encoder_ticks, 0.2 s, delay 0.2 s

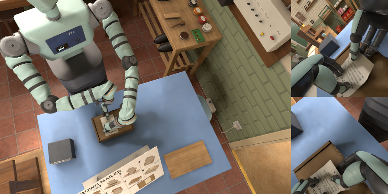R joints 71 15 -69 85 99 -136 -46, 485 -22 951, 79 -29 -54, -60 -15 -79, 2, tips 13 31 104, 17 48 104, 3 45 105. L joints 72 15 -53 45 120 -84 -43, 546 -31 938, 0 -2 -100, 16 99 -2, 25, tips 14 -21 104, 18 -59 105, 3 -58 105. Torso joints 307. Base. Camera 786 -56 2031, -25 26 -93, 55 83 8
2859,2213,1265,3010,3175,497,1527,2,13,31,104,17,48,104,3,45,105,2872,2214,1445,2555,3419,1097,1554,25,14,-21,104,18,-59,105,3,-58,105,307,0,0,2048

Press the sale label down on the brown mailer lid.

2861,2215,1264,3013,3180,495,1532,6,13,30,104,17,51,104,3,46,104,2867,2210,1447,2546,3418,1100,1542,28,12,-18,105,18,-59,105,3,-58,105,307,0,0,2048
